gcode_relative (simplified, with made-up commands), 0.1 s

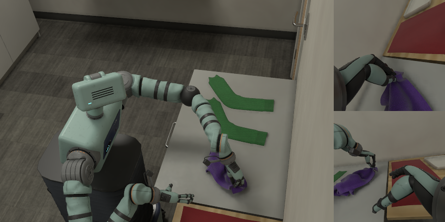R 462 -141 895, 25 75 -61, 94 -33 -2, 81, tips 13 -10 103, 18 89 104, 3 90 105. L 660 -36 851, 0 0 -100, -86 52 0, 0, tips 13 -32 105, 18 -41 105, 4 -41 105. Base. Camera 786 -986 2320, -25 64 -73, 96 27 -10

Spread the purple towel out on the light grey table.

T1 G91 G1 X1.4 Y0.0 Z0.2
T2 G91 G1 X-1.9 Y4.1 Z13.0 A-0.4 B-0.6 C0.5 S0.0
T2 M100 (middle) -0.2 1.3 0.3
